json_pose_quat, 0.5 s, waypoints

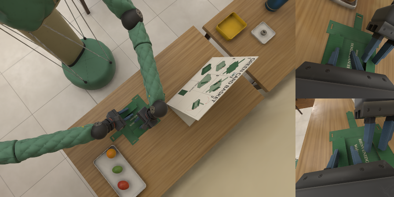R 720 -239 806, 31 72 -62, 94 -32 10, 35. L 804 -266 806, -27 -55 -79, -94 31 10, 35. Camera 847 -243 1759, -7 14 -99, 87 50 0
{"right": {"position": [0.720, -0.239, 0.806], "rotation": [0.216, -0.720, -0.539, -0.380], "gripper": 0.035}, "left": {"position": [0.804, -0.266, 0.806], "rotation": [0.289, 0.566, -0.757, 0.149], "gripper": 0.035}}

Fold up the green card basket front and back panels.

{"right": {"position": [0.721, -0.239, 0.801], "rotation": [0.215, -0.720, -0.539, -0.380]}, "left": {"position": [0.803, -0.266, 0.801], "rotation": [0.290, 0.566, -0.757, 0.148]}}
